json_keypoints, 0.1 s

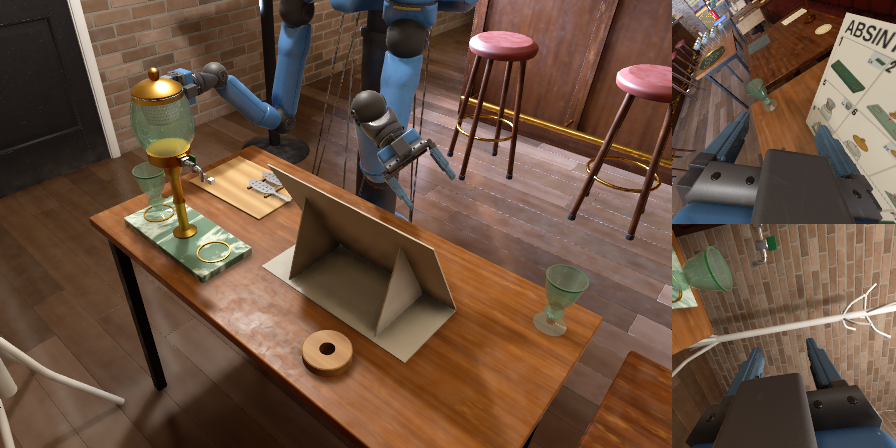R 619 -212 999, 99 13 0, 0 0 100, 62. L 455 566 986, 11 86 -50, 75 -40 -52, 94. Base. Camera 1250 1024 1551, -60 -54 -59, -68 73 2
{"right": {"points": [500.0, -227.9, 999.7, 618.9, -212.2, 958.4, 619.1, -212.4, 1040.2]}, "left": {"points": [441.5, 462.6, 1045.2, 497.5, 543.2, 955.7, 411.9, 588.6, 1015.5]}, "base": [0.0, 0.0, 0.000]}

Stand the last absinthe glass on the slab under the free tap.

{"right": {"points": [500.0, -227.9, 999.6, 618.8, -212.3, 958.4, 619.1, -212.5, 1040.2]}, "left": {"points": [422.0, 513.5, 1030.5, 484.6, 589.4, 941.2, 393.0, 636.5, 989.6]}, "base": [0.0, -0.1, 0.000]}
